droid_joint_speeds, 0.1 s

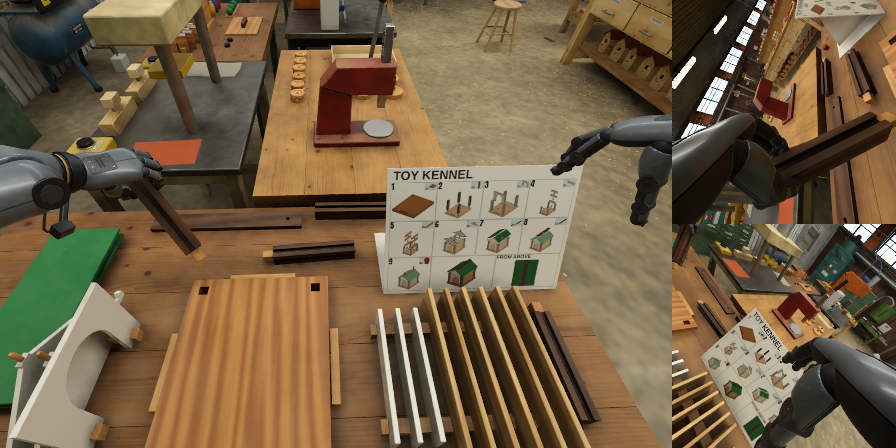R joints -10 78 30 126 90 -76 4, 473 -377 384, -1 0 -100, 91 42 0, 96, tips 17 -13 122, 29 106 123, 6 107 125, -18 107 121. L joints 30 95 -45 110 91 -18 -36, 616 391 256, 48 16 -86, -59 79 -18, 28, tips 17 -25 123, 26 -70 125, 6 -68 125, -15 -68 121. Torso joints 767. Base. Head 0 49. Camera 129 0 699, 66 0 -75, 0 -100 0

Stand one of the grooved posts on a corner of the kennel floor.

[0.00, 0.00, 0.01, 0.01, 0.00, 0.00, 0.00, 0.00, 0.000, 0.000, 0.000, 0.000, 0.000, 0.000, 0.000, 0.000, 0.000, 0.000, 0.000, 0.000, -0.16, 0.23, -0.03, 0.41, -0.31, 0.30, -0.26, 0.86, 0.000, 0.000, 0.000, 0.000, 0.000, 0.000, 0.000, 0.000, 0.000, 0.000, 0.000, 0.000, 0.000, 0.000, 0.000, 0.00, 0.00, 0.00]
